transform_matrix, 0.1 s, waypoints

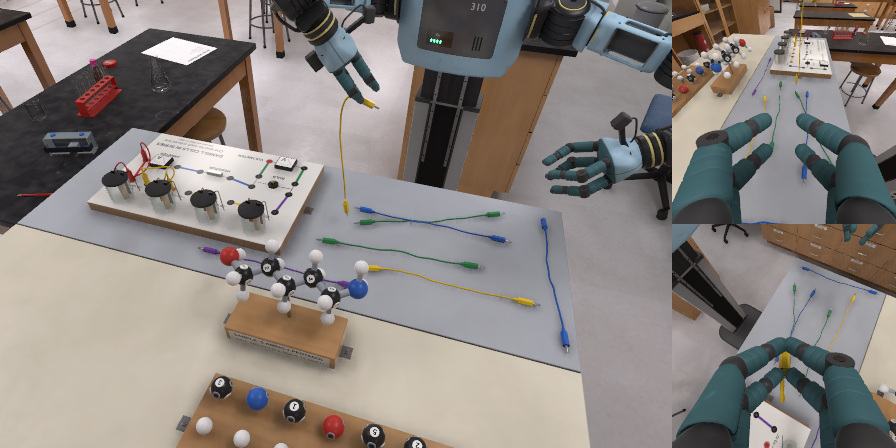R 520 -117 1202, -31 50 -81, 85 53 0, 0, tips 19 -4 131, 19 7 131, -19 9 131, -19 -8 131. L 510 266 1099, 19 -86 -47, -98 -21 -1, 23, tips 19 20 131, 19 -20 131, -19 -20 131, -19 20 131. Base. Camera 1250 92 1585, -67 -24 -70, -35 94 2
right matrix: -0.431 0.847 -0.312 0.520 0.686 0.532 0.497 -0.117 0.587 0.000 -0.810 1.202; gripper: 0.000; thumb: 0.019 -0.004 0.131; index: 0.019 0.007 0.131; middle: -0.019 0.009 0.131; ring: -0.019 -0.008 0.131
left matrix: 0.093 -0.978 0.187 0.510 -0.458 -0.208 -0.864 0.266 0.884 -0.005 -0.467 1.099; gripper: 0.023; thumb: 0.019 0.020 0.131; index: 0.019 -0.020 0.131; middle: -0.019 -0.020 0.131; ring: -0.019 0.020 0.131
base: 0.000 0.000 0.000

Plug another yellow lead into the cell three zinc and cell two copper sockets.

right matrix: -0.430 0.847 -0.313 0.521 0.687 0.532 0.496 -0.116 0.586 -0.002 -0.810 1.202; gripper: 0.001; thumb: 0.019 0.009 0.125; index: 0.019 -0.013 0.121; middle: -0.019 -0.011 0.121; ring: -0.019 0.013 0.121
left matrix: 0.096 -0.979 0.179 0.512 -0.464 -0.203 -0.862 0.267 0.881 0.000 -0.474 1.098
base: -0.049 0.026 -0.118
